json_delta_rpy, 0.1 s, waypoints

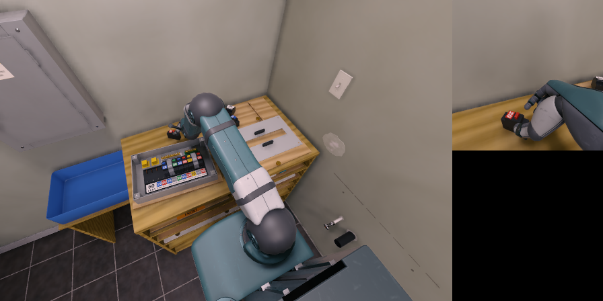R 769 110 101, 40 55 -73, 81 -59 0, 21, tips 15 22 124, 15 72 125, 6 43 74. Base. Head -24 54. Camera 7 143 870, 54 -24 -81, -41 -91 0

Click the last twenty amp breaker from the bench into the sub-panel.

{"arm": {"position": {"x": 14.8, "y": -10.7, "z": -2.0}, "rotation": {"roll": 1.3, "pitch": -1.1, "yaw": -2.1}, "thumb": {"thumb_x": -0.1, "thumb_y": -0.4, "thumb_z": 0.0}, "index": {"index_x": -0.5, "index_y": 1.0, "index_z": 0.0}, "middle": {"middle_x": -0.1, "middle_y": -0.6, "middle_z": 0.5}}, "base": {"forward": -0.1, "left": 0.0, "turn_left": 0.0}, "head": {"pan": 0.1, "tilt": 0.0}}
